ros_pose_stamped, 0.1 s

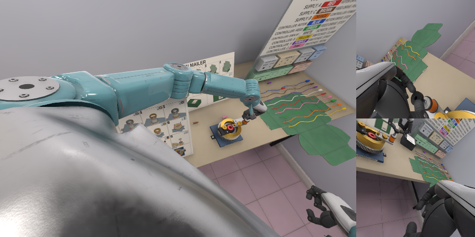R 339 -329 162, 0 0 -100, 98 20 0, 16, tips 16 25 107, 17 69 107, 6 43 74. L 575 -36 151, 1 1 -100, -77 63 0, 9, tips 18 -30 106, 17 -66 107, 6 -44 69. Base. Head 39 58. Camera 86 44 672, 41 33 -85, 63 -78 0
right_pose: {position: {x: 0.3395, y: -0.3291, z: 0.1624}, orientation: {x: 0.633, y: 0.774, z: -0.002, w: 0.001}}
right_gripper: {position: 0.0160}
right_thumb: {thumb_x: 0.0164, thumb_y: 0.0253, thumb_z: 0.1065}
right_index: {index_x: 0.0171, index_y: 0.0692, index_z: 0.1074}
right_middle: {middle_x: 0.0063, middle_y: 0.0434, middle_z: 0.0741}
left_pose: {position: {x: 0.5750, y: -0.0358, z: 0.1515}, orientation: {x: -0.428, y: 0.904, z: 0.005, w: 0.005}}
left_gripper: {position: 0.0093}
left_thumb: {thumb_x: 0.0184, thumb_y: -0.0303, thumb_z: 0.1063}
left_index: {index_x: 0.0175, index_y: -0.0656, index_z: 0.1070}
left_middle: {middle_x: 0.0065, middle_y: -0.0436, middle_z: 0.0688}
base: {forward: 0.0000, left: 0.0000, turn_left: 0.000}
head: {pan: 0.681, tilt: 1.017}

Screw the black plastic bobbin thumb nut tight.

right_pose: {position: {x: 0.3397, y: -0.3294, z: 0.1623}, orientation: {x: 0.633, y: 0.774, z: -0.002, w: 0.001}}
right_gripper: {position: 0.0157}
right_index: {index_x: 0.0177, index_y: 0.0686, index_z: 0.1074}
right_middle: {middle_x: 0.0063, middle_y: 0.0433, middle_z: 0.0738}
left_pose: {position: {x: 0.5750, y: -0.0361, z: 0.1510}, orientation: {x: -0.495, y: 0.869, z: 0.002, w: 0.003}}
left_gripper: {position: 0.0088}
left_thumb: {thumb_x: 0.0184, thumb_y: -0.0298, thumb_z: 0.1058}
left_index: {index_x: 0.0175, index_y: -0.0661, index_z: 0.1066}
left_middle: {middle_x: 0.0065, middle_y: -0.0436, middle_z: 0.0712}
